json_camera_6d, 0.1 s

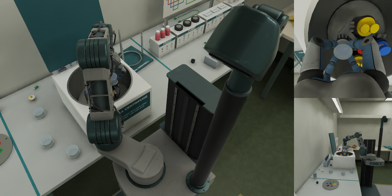R -179 -107 1180, 1 63 78, -99 -8 7, 49, tips 0 -34 156, 34 0 156, 0 34 157, -34 0 157. Base. Camera 1053, -1 -64 -77
{"arm": {"position": [-0.179, -0.107, 1.180], "rotation": [-0.106, 0.771, -0.628, -0.994, -0.078, 0.073], "gripper": 0.049, "thumb": [0.000, -0.034, 0.156], "index": [0.034, 0.000, 0.156], "middle": [0.000, 0.034, 0.157], "ring": [-0.034, 0.000, 0.157]}, "base": [0.000, 0.000, 0.000]}

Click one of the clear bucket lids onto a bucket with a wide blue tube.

{"arm": {"position": [-0.179, -0.105, 1.181], "rotation": [-0.106, 0.770, -0.629, -0.994, -0.076, 0.074], "gripper": 0.036, "thumb": [0.000, -0.035, 0.156], "index": [0.035, 0.000, 0.156], "middle": [0.000, 0.033, 0.157], "ring": [-0.033, 0.000, 0.157]}, "base": [0.000, 0.000, 0.000]}
